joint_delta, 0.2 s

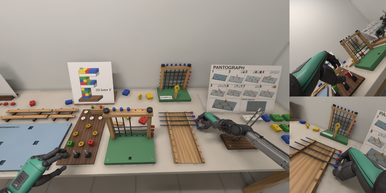R joints 18 51 -30 83 72 -24 4, 556 -305 782, 20 37 -91, 97 1 22, 9, tips 15 29 125, 15 64 126, 7 44 74, -10 40 66, -21 39 60. L joints -37 2 36 120 112 -56 -93, 320 305 873, 67 -34 -66, -58 31 -75, 36, tips 19 -16 126, 21 -67 126, 4 -67 125, -9 -33 68, -20 -33 62. Torso joints 289. Base. Head 0 35. Camera 123 0 1354, 77 0 -64, 0 -100 0

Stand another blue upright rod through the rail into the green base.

R501497499495503502494499t500500500i500499500m500500500r500500499l500500500 L500500500500500500500501t500500500i500500500r500500499l501500500 B500500500
